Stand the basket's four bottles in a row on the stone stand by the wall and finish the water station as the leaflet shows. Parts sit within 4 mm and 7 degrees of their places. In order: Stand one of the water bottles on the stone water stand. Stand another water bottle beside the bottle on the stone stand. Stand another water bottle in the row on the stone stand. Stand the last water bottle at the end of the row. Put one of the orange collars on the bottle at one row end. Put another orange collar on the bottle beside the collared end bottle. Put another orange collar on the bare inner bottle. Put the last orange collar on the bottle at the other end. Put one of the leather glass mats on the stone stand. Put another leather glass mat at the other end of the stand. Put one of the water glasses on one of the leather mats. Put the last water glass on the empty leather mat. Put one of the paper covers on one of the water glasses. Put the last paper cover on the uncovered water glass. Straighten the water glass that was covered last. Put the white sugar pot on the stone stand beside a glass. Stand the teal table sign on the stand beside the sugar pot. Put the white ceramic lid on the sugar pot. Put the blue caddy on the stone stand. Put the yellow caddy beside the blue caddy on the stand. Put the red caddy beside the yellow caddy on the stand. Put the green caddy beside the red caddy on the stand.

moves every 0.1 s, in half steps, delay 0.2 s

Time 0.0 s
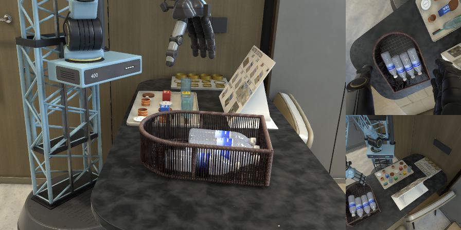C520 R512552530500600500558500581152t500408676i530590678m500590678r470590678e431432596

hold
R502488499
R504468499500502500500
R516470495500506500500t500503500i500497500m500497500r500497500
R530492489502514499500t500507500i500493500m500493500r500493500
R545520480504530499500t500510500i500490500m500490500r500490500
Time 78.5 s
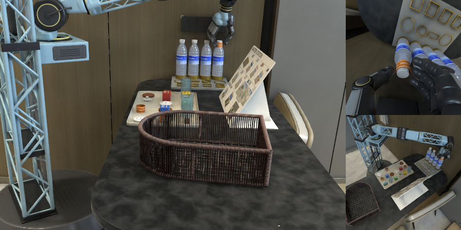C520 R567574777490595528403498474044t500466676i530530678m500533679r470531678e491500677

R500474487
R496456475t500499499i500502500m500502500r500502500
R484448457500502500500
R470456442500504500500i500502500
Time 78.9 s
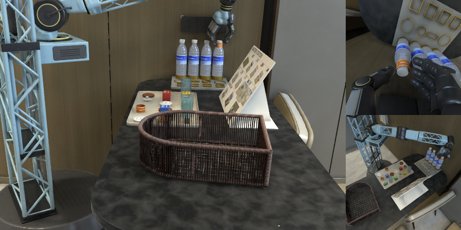C520 R567569774491595528403498475043t500466676i530531678m500532678r470532678e490496674

R458470429500506500500t500499500
R447484422498510501500
R436498415500512503500e476438387
R430506410501514502500e469440385
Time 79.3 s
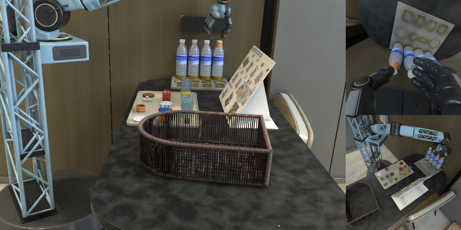C520 R559563760493596528402499479045t500465676i530533678m500533678r470533678e487482655

R426516405501514502500e460440390
R422522403500516503500e454440399
R419530403500516503500e450444407
R418536401500516503500e446448415
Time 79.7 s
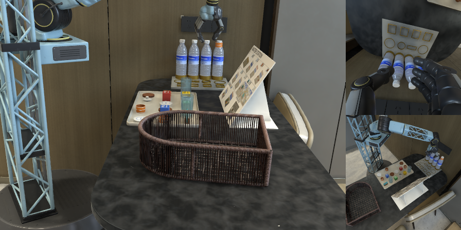C520 R543566741496596529400499490045t500465676i530533678m500533678r470533678e479468632

R418542404500516503500e445452423
R419544409500516503500e444456432
R420548410500516503500e446460441
R420552410498516501500e448464449
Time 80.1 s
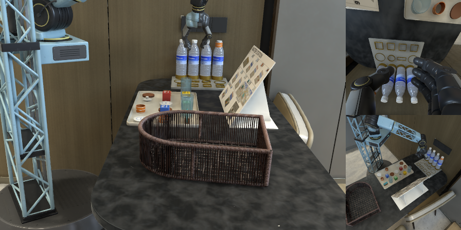C520 R526574721500596530400499503045t500465676i530533678m500533678r470533678e467457616

R422558413498516501500e451466457
R424564415500516503500e455470469
R427570420500516503500e466476479
R433576423500516500500
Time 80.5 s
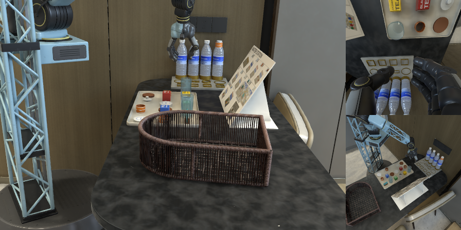C520 R510586703503596529401499515045t500465676i530533678m500533678r470533678e456449607

R441586434500514500500
R452598448498510501500
R469592466498506501500
R486570485
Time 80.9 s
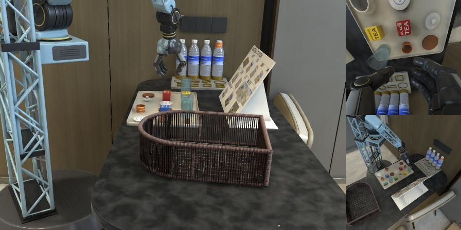C520 R497605689506595529403498525045t500465676i530533678m500533678r470533678e455448608

R496542495
R500520500
R500506500
hold
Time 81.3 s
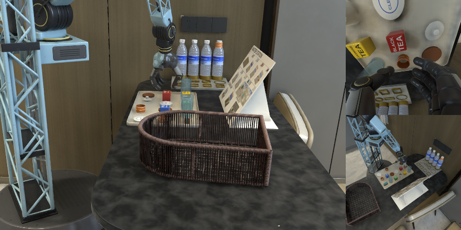C520 R495616687506595529404498526045t500465676i530533678m500533678r470533678e461451614

hold
R498516501
R498530501
R498536501
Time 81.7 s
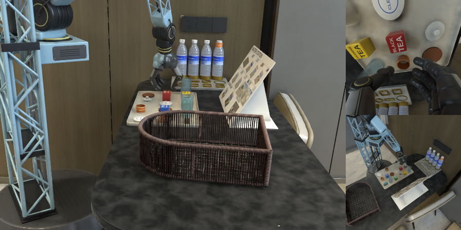C520 R495617687506596529403498526045t500465676i530533678m500533678r470533678e461451616

R498530501t500502500i500499500m500498500r500498500
R498518501t500505500i500495500m500495500r500495500
R500508500r500495500
Rt500505500i500495500m500495500r500495500
